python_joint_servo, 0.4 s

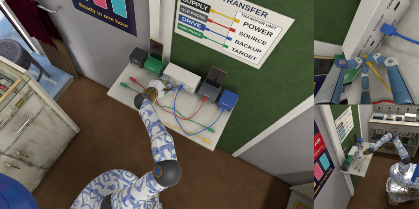R joints 44 43 80 107 74 -49 85, 680 88 42, 83 -2 -56, -56 0 -83, 8, tips 0 -8 142, 14 3 145, -14 2 145. Torso joints 339. Base. Camera 127 -157 1089, 37 19 -91, 48 -88 1
arm.servo_j([0.761, 0.745, 1.399, 1.861, 1.299, -0.848, 1.476])
arm.gripper.move(0.008)
arm.move_thumb(0.000, -0.008, 0.142)
arm.move_index(0.014, 0.003, 0.145)
arm.move_middle(-0.014, 0.002, 0.145)
torso.move(0.339)
base.move(0.000, 0.000, 0.000)

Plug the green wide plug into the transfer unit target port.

arm.servo_j([0.881, 0.705, 1.502, 1.920, 1.382, -0.774, 1.396])
arm.move_thumb(0.000, -0.009, 0.143)
arm.move_index(0.013, 0.002, 0.145)
arm.move_middle(-0.013, 0.003, 0.144)
